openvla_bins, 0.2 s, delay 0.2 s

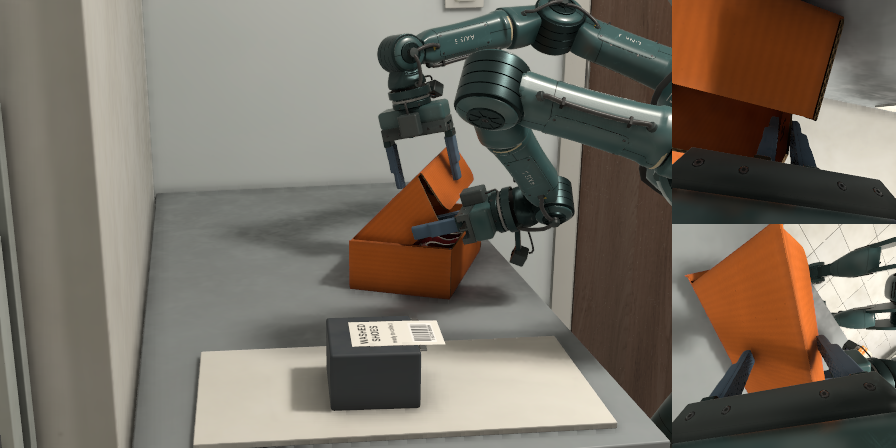R 153 -79 1733, 23 95 21, 91 -13 -38, 87. L 136 8 1634, -90 21 38, -30 32 -90, 16. Base. Camera 600, -1 -96 -30

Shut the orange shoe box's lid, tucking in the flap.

128 128 128 128 128 128 201 145 126 122 118 135 103 37 128 128 128
